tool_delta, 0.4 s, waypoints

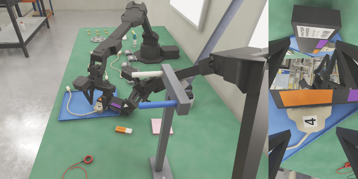R -144 509 562, -9 96 -25, 85 -5 -52, 66. L -23 494 565, -59 75 31, -44 3 -90, 66. Camera 552, 1 60 80, 100 -2 0

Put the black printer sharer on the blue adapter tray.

R504515475496517543499 L493527446501499498499
